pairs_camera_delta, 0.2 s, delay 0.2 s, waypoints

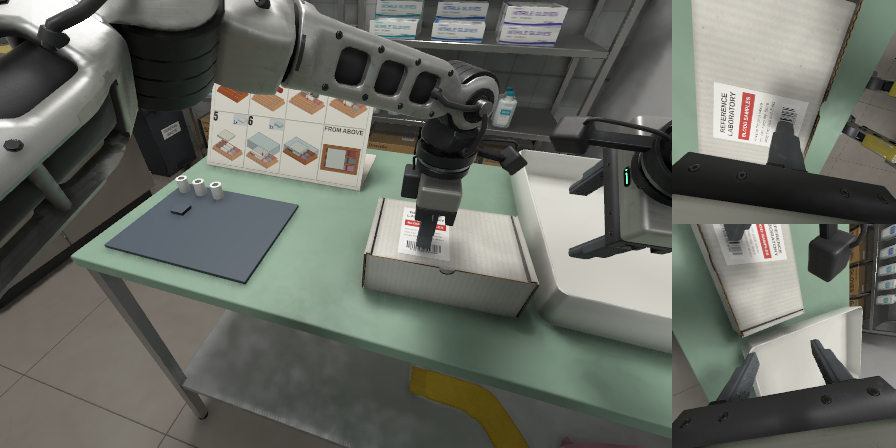R 294 -6 371, 13 30 95, 21 -94 27, 70. L 134 21 472, 0 77 64, -25 62 -74, 0. Base. Head 13 39. Camera 411, 0 -77 -64

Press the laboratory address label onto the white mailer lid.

R: position x=+0 y=+1 z=+0 rotation rx=+0.9 ry=+0.2 rz=-0.1 | L: position x=+0 y=+9 z=+4 rotation rx=-0.5 ry=+0.4 rz=+0.1 | base forward=+0 left=+0 turn_left=+0.0 | head pan=+0.2 tilt=+0.0
